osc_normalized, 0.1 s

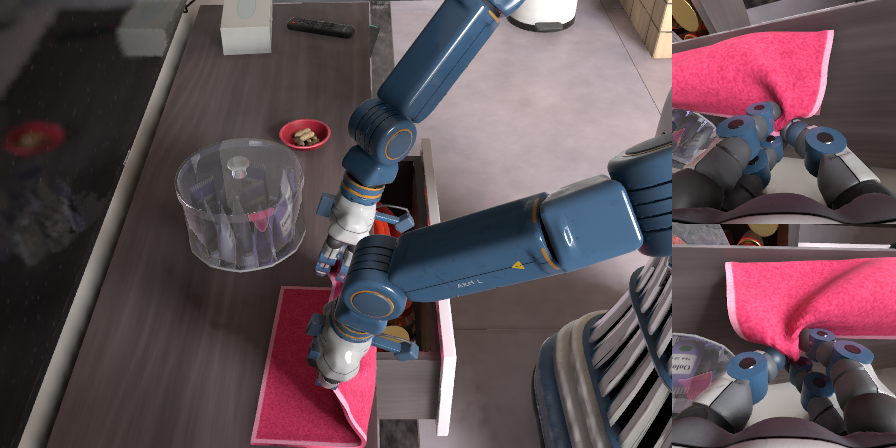R 647 11 542, 31 16 -94, 1 99 17, 0, tips 0 -5 116, 15 20 117, -17 11 121. L 652 210 546, 29 -23 -93, 13 97 -20, 0, tips 0 7 116, 17 -12 121, -16 -7 119. Camera 603 870 1345, 4 -76 -65, -100 -2 -3

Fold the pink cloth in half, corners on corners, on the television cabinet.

[0.051, -0.012, -0.021, -0.035, -0.028, -0.033, 1.00, 0.000, 0.000, 0.000, 0.000, 0.000, 0.000, 0.000, 0.000, 0.000, 0.071, -0.008, -0.031, 0.050, -0.016, 0.027, 0.99, 0.000, 0.000, 0.000, 0.000, 0.000, 0.000, 0.000, 0.000, 0.000]
